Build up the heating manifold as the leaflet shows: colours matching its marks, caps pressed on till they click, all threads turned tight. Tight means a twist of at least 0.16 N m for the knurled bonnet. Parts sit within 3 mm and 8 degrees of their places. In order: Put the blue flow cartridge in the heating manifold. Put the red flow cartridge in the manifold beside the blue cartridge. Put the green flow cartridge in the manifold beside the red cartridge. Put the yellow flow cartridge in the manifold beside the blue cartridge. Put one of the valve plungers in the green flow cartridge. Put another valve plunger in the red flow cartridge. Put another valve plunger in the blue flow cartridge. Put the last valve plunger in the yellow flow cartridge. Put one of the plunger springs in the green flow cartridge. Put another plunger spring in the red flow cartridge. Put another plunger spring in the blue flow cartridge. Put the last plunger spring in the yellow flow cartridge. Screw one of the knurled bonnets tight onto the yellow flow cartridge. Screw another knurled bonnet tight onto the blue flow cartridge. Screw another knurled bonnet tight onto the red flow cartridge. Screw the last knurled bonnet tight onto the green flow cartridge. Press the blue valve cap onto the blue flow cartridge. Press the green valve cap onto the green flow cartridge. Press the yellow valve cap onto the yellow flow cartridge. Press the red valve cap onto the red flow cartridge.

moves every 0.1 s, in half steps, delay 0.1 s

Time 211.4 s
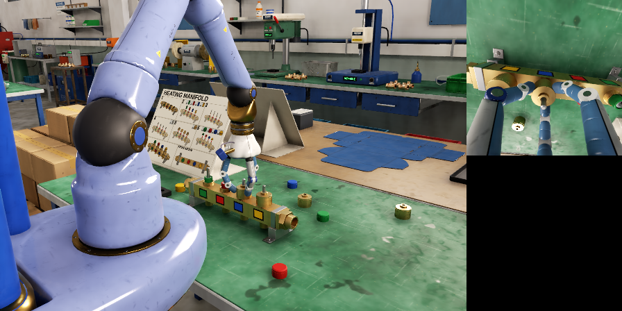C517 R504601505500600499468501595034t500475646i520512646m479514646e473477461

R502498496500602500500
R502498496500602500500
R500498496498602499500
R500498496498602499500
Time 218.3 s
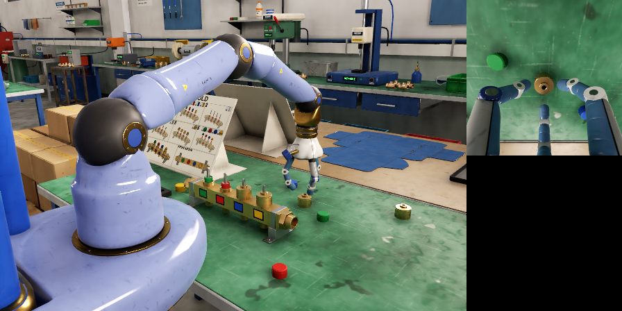C517 R549611528499600500472500596048t500468646i527516647m472516647e497516475

R501532498t500504500i496497500m504498500
R500524500t500504500i496497500m504498500
R498514499t500504500i499500500m504498500
R500508500t500499500m504498500
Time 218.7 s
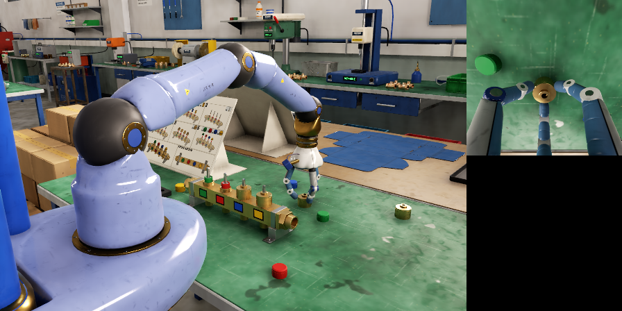C517 R549618528499600500472500596038t500473646i523513647m477513647e498520475

Rt500502499i495497498m504497498
Rt500507498i489494496m509495496
Rt500510497i487492495m511494495
R498498499i488493495m511494495
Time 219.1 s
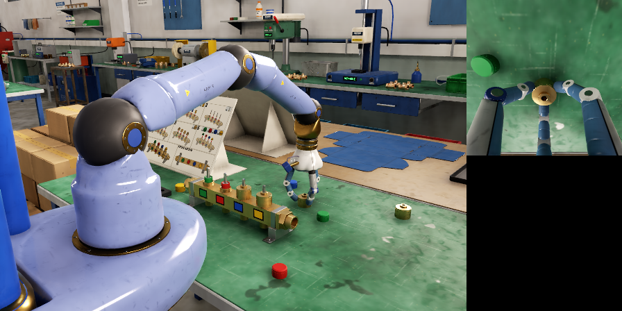C517 R549619528500600500472500596035t500474646i522513646m478512646e498521475

R496490498i488493495m512494495
R492478498
R480466496i487493495
R464458492t500509496i487493494
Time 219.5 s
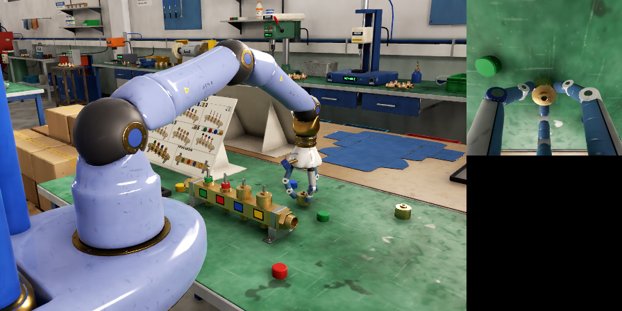C517 R548616528500600500472500596034t500475646i522512646m479512646e497518475

R445450488t500510496i486493494m513493494e455426498
R430446487t500511496i484492493m515492493
R422448485t500511495i483491492m516491492
R416448482
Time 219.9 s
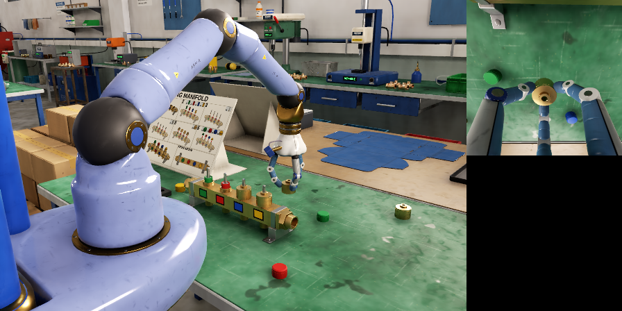C517 R535605526500600501472499596034t500475646i522513646m479512646e489503474

R415446481
R414448483t500511496m516492493
R414448483
R414448483
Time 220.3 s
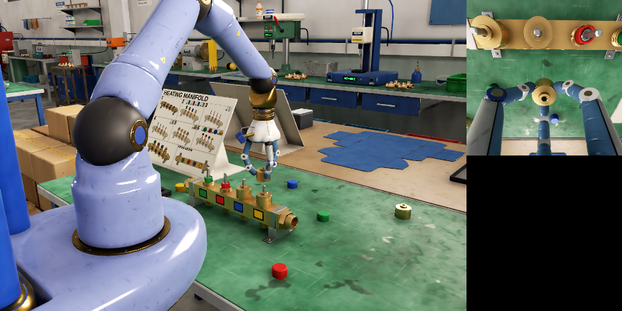C517 R516595522500600501472499596034t500475646i522513646m479512646e477487470

R412448482
R416456484
R428484486
R445514488
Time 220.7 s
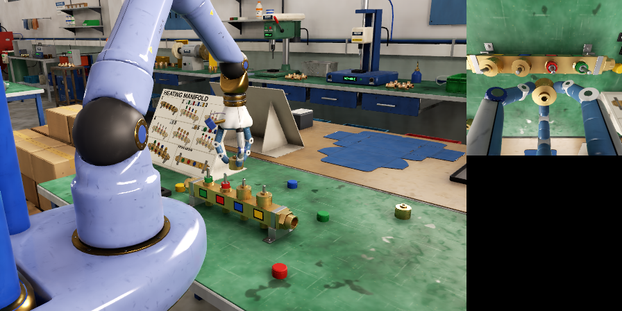C517 R498585518500600501472499596034t500475646i522513646m479512646e465475462

R469528494
R488526498500502500500
R498518499
R500510500
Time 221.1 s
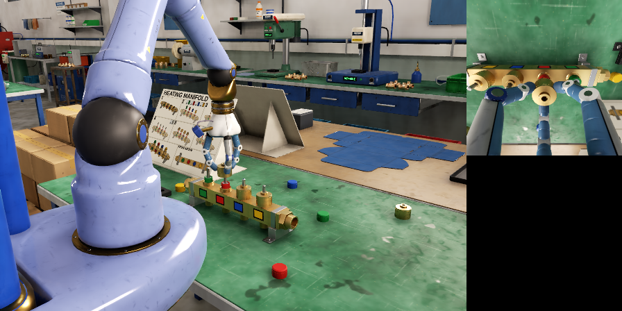C517 R492591517500600500472500596034t500475646i522513646m479512646e462475462

R500504500
hold
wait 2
R502500501
R502504501
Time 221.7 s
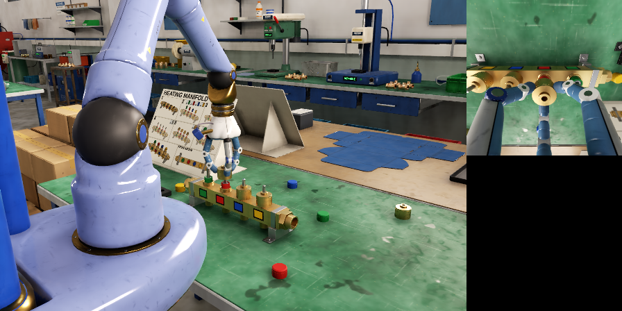C517 R492592517500600500472500596034t500475646i522513646m479512646e462476463

R502508501
R500510500e495508509
R500508500
R500508500m516493493
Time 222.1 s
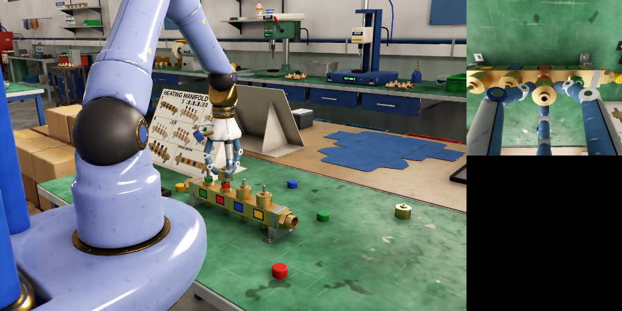C517 R492593517500600500472499596034t500475646i522513646m479512646e462477464

R500508500
R500510500
R500510500
R500508500
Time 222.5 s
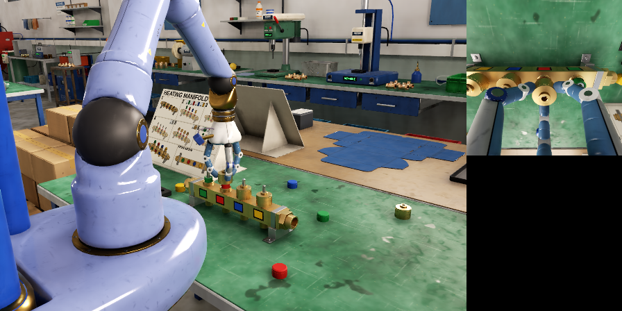C517 R492595517500600500472500596034t500475646i522513646m479512646e462478465

R501508498
R501510498
R500510500
R500508500i482492492
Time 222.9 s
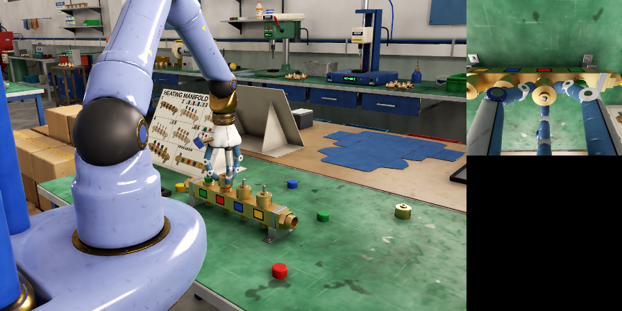C517 R492598517500600500472499596034t500475646i522513646m479512646e463479466

R500508500
R500508500
R500506500
hold
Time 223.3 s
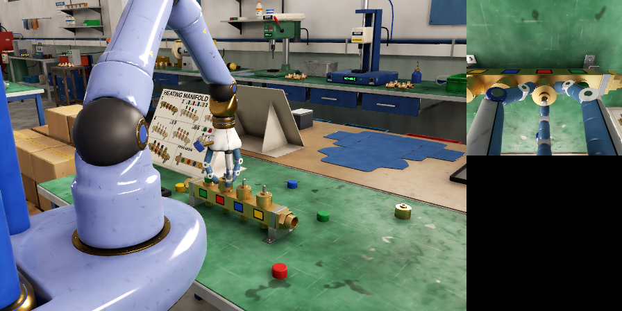C517 R492600517500600500472500596034t500475646i522513646m479512646e463480467

R500502500
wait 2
R500502500500532500500
R500502500500568500500
R500502500498590499500
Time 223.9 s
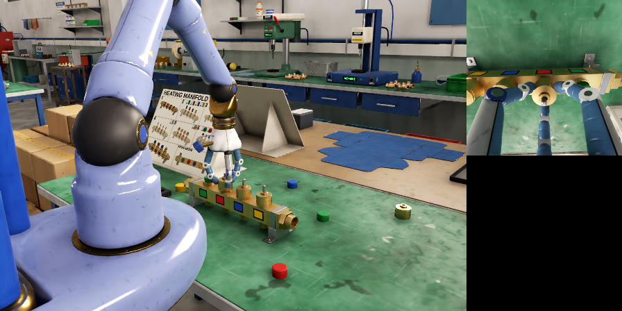C517 R492600517500600501481499598034t500475646i522513646m479512646e462480468

R500502500498602499500
R500502500500608500500
R501502498500610500500e462514516
R501502498500610500500
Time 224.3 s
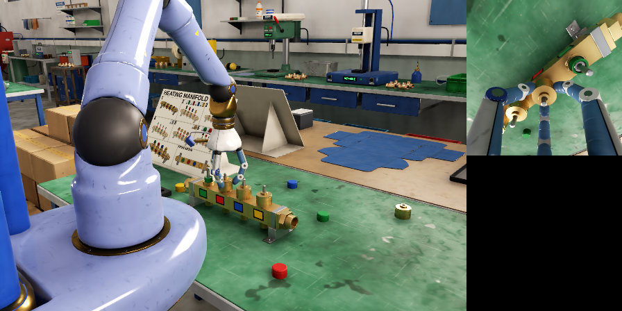C517 R492600517500600500551500586034t500475646i522513646m479512646e456482470

R500502500501610498500
R500502500501610498500
R500502500500608500500
R502502501500608500500
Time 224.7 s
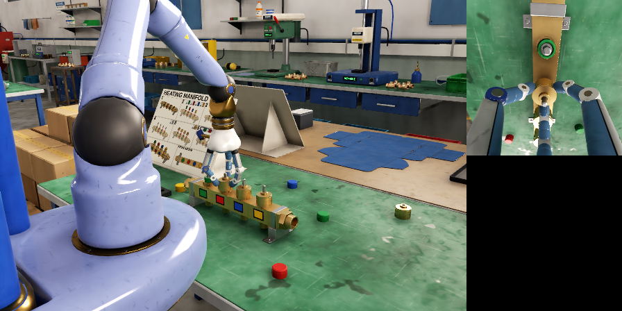C517 R492600517500600501598500522034t500475646i522513646m479512646e448485473

R502500501500608500500e462526516
R502500501500608500500
R500502500500610500500
R500502500500610500500
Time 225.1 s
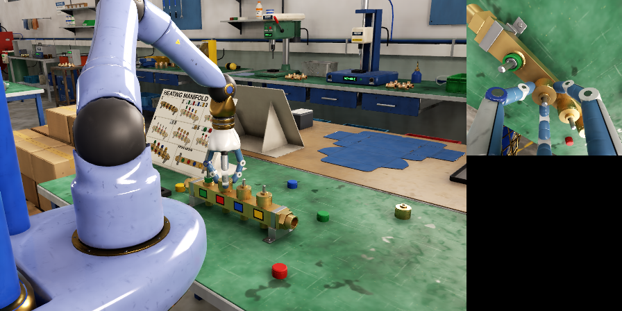C517 R492600517500600500583500445034t500475646i521512646m479512646e441489475

R502500501500608500500i482493492
R502500501500606500500e468530512
R502500501500600500500
R502500501500564500500
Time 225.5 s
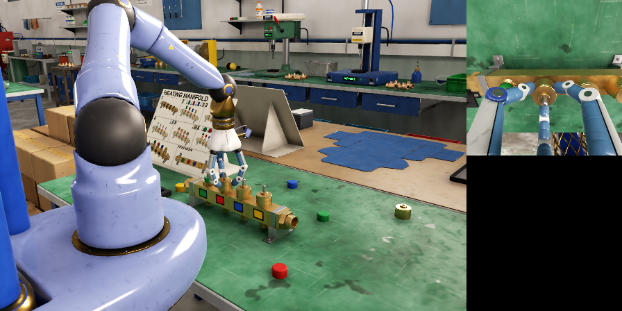C517 R492600517500600500517500401034t500475646i521513646m478512646e435494478

R502500501500522500500
hold
hold
R500502500500496500500t500508497i487494495m512495496
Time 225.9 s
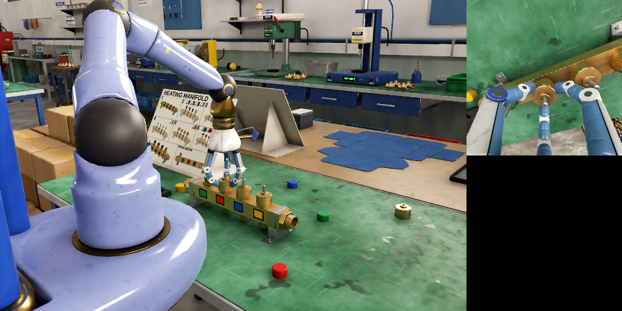C517 R492600517499600500488500401034t500476646i521514646m478513646e433497479

R500502500500490500500t500503499i495498499m504498499
R500500500500478500500t500499500i501500500m499500500
R500502500500460500500t500499500i501500500m499501500
R500502500500432500500t500498500i502500500m499501500
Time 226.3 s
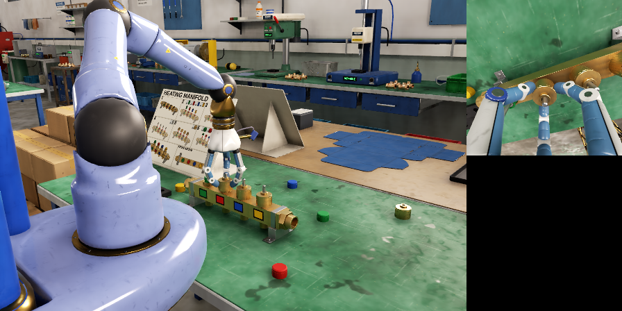C517 R492600517500600500496500400036t500475646i521515647m476513647e434496478

R501500498500406500500t500498500i502500500m499501500
R499498497500394500500t500497500i503501500m498502500
R499498497500390500500e524478490
R500500500500392500500i502501500
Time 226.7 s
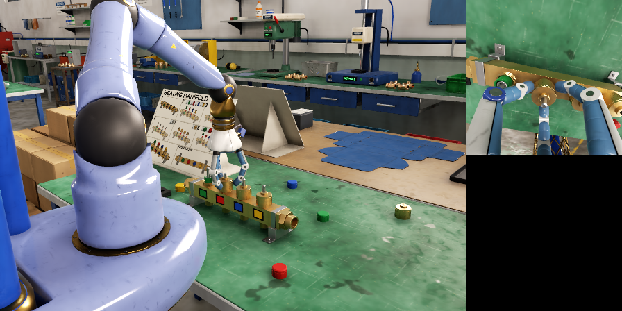C517 R492601517500600500557500418041t500472646i524515647m475514647e439491476

R498500499500390500500t500499500i502500500
R501500498500390500500t500498500
R501500498500392500500
R500500500500392500500i501500500
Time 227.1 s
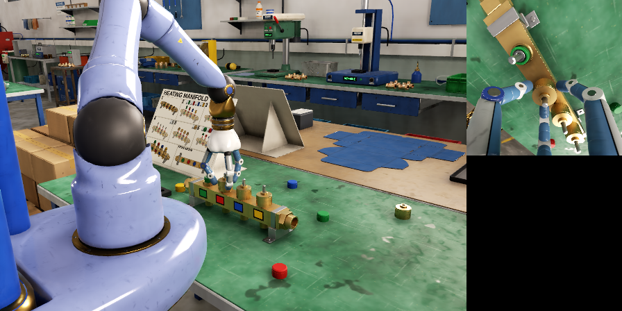C517 R491601517500600500599500486045t500470646i526516647m474515647e445487474

R500498500499392502500e531486489
R500498500499394502500
R500500500500392500500
R500500500500390500500
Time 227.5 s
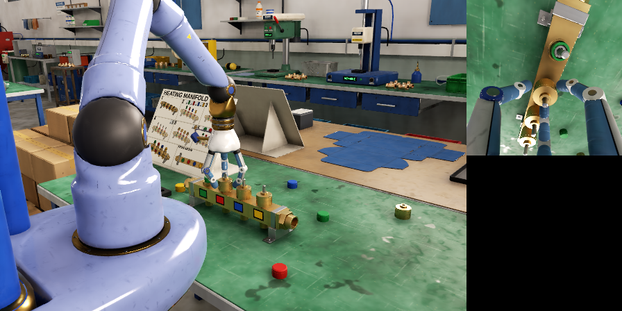C517 R491601517500600500578500562046t500469646i527516647m474515647e452483471

R498498499499390502500
R500500500499392502500
R500500500502394501500e529494488
R500500500502392501500
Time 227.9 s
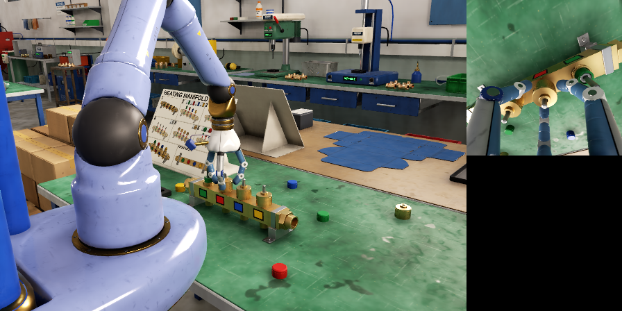C517 R491601517500600500507500600046t500469646i527516647m474515647e460481469

R499500497500392500500
R501500498500390500500
R500498500500392500500
R499498502500394500500
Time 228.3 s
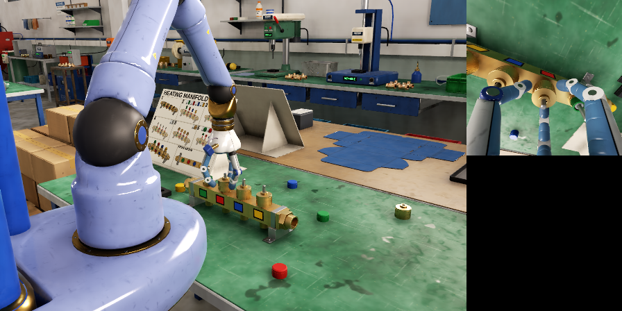C517 R492601517500600500431500573046t500469646i527516647m474515647e467480466

R500500500499392502500
R500500500499392502500e530502491
R498500499500400500500
R498500499502438501500
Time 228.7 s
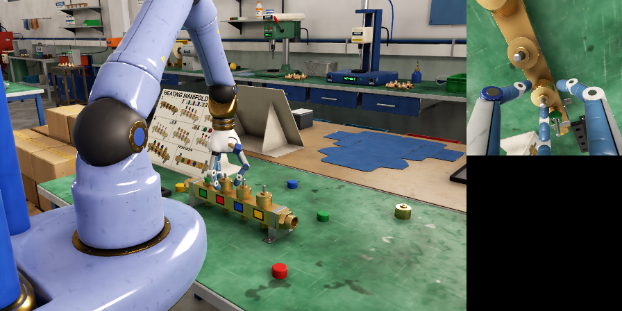C517 R492601517500600500400500500046t500469646i527516647m474515647e474480464

R501500498502478501500
hold
hold
Rt500502501i497498500m503498500
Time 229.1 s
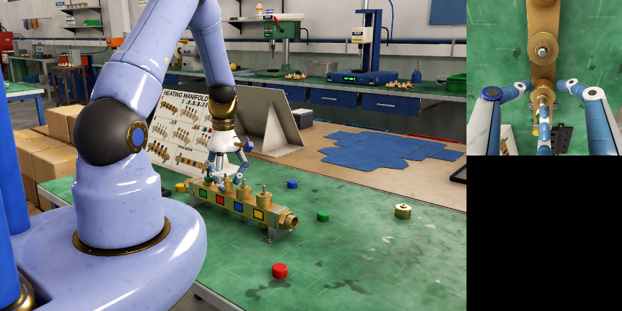C517 R492601517500600500404500472046t500469646i527516647m474515647e477480462

Rt500504501i496497500m505497500
Rt500504500i496497500
Rt500506500i495497500m505497500
Rt500501500i495498500m501500500
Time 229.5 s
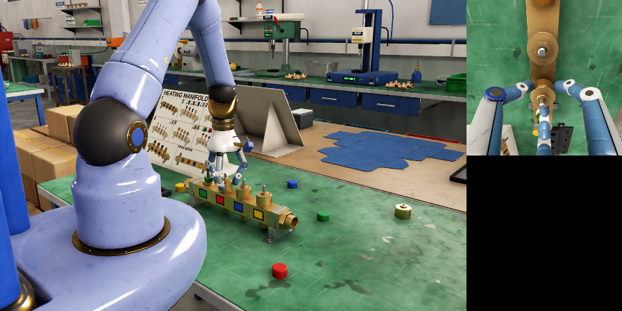C517 R492601517500600500404500472038t500472647i523513647m477513647e477480462

Ri495498500
Rt500505498i496498498m505496498
Rt500511496i492495496m512493495
R500500500500506500500t500513495i489493494m515491493
R500500500498534499500t500512496m513492494
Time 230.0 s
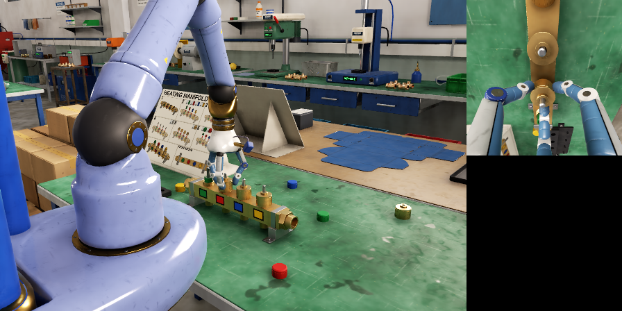C517 R492601517500600500404500473034t500473647i520512647m478513647e477480462

R500498500498566499500i489494495m513491494
R500498500500588500500i488494495m513490494
R500498500500600500500t500513495i486493493m515489493
R501498498500606500500t500514495i485492493m516488492
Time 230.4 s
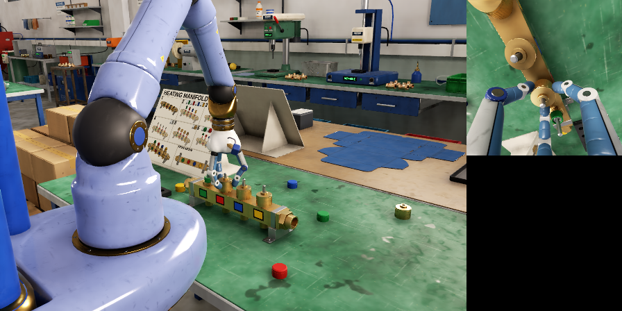C517 R491601517500600500403500524034t500474647i520511646m479513647e473480464

R501500498498606499500t500515494i484491492m517487491e461502513
R501498498498606499500
R501498498500606500500
R501498498500606500500
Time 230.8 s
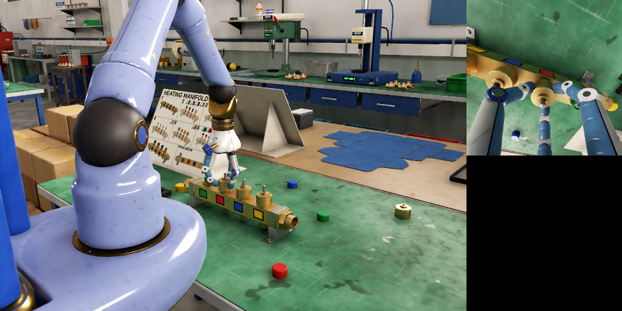C517 R491601517500600500450500587033t500475647i520512646m478514647e466480467

R502498496498604499500
R502498496498606499500
R502498496500608500500e460508515
R500498496500606500500
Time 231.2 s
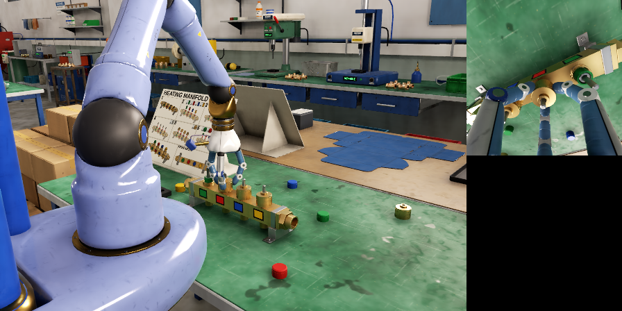C517 R491601517500600500527500596033t500475646i520512646m479514647e459481469

R500498496498606499500
R500498496498606499500
R500498496500606500500
R500498496500606500500
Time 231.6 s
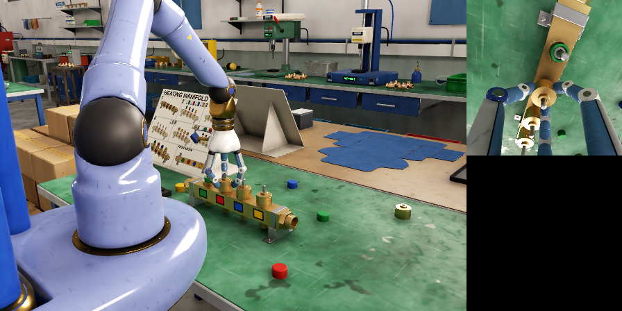C517 R492601517500600500588500547034t500475646i521512646m479514647e451484472

R500498496498606499500
R499498497498606499500e461520513
R497498496500604500500t500513495i483491491m516485491
R497498496500606500500
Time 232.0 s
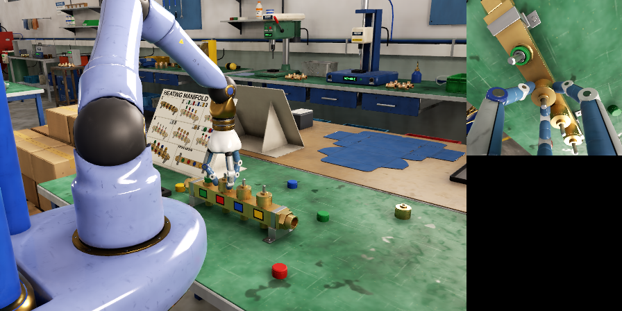C517 R492601517500600500595500470033t500475647i521512646m479514647e444488475

R499498497500606500500
R499498497500606500500e465526510
R498498499500606500500
R498498499500606500500
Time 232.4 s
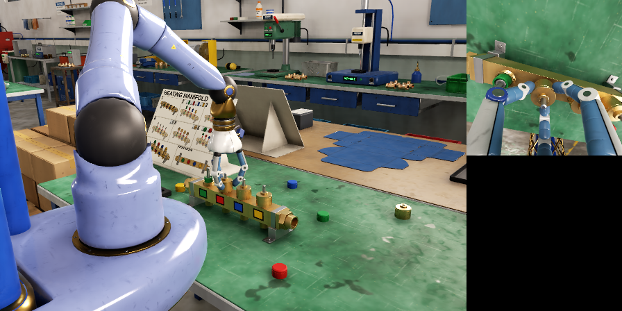C517 R492601517500600500544500410033t500474647i520512646m479513647e438492477

R498496499500598500500
R498496499498560499500
R497496501500522500500
hold
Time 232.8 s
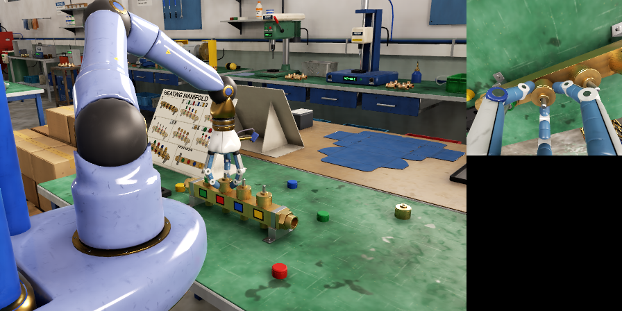C517 R492601517500600500489500401033t500474647i520512646m479513647e433497479

hold
R500500500500500500500
hold
hold
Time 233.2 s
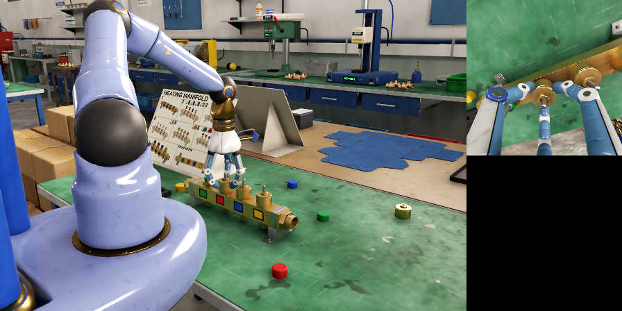C517 R492601517500600500487500401033t500474647i520512646m479513647e433497479

hold
R497498501500494500500t500512495i486492493m514488493
R497496501498488499500t500505499i494497498m506495498
R497496501498476499500t500499500i501500500m500501500
R497496501500460500500t500499500i501500500m499501500
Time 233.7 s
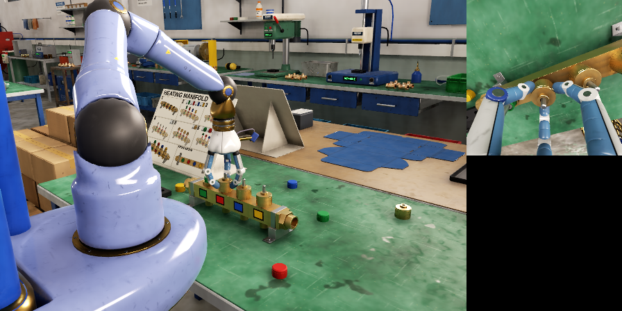C517 R492601517500600500491500400034t500474647i520512646m478513647e433496478

R500498500500430500500t500498499i501500499
R501500498500404500500t500498499i501500499m498501499
R500500500500394500500t500496500i503501500m496502500e525478491
R500498500500390500500i504501500m496502500
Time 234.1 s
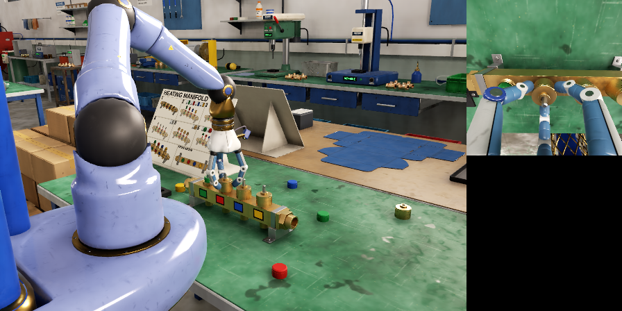C517 R491601517500600500538500408039t500472646i523514646m477514647e437493477

R500498500500392500500t500498500
R501498498499390502500i502501500
R501498498499392502500
R500498500500392500500e527484488
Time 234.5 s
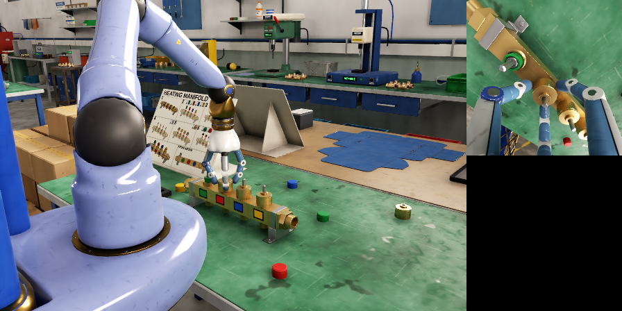C517 R491601517500600500594500466046t500469647i527515646m473516647e444488475

R498500499500392500500
R498500499500392500500
R502498501500390500500
R500498500499392502500
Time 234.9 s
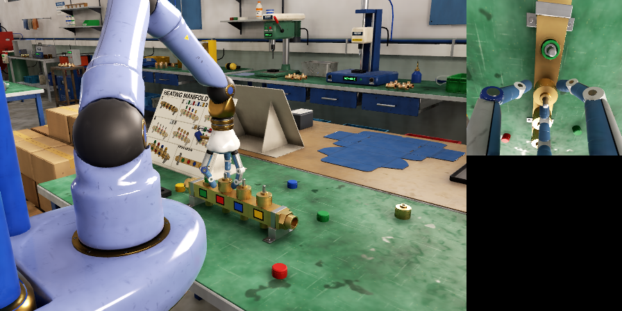C517 R491601517500600500589500546047t500468646i527516646m473516647e450484472

R500500500499394502500
R500500500500392500500e531490489
R500500500500392500500
R498500499499390502500
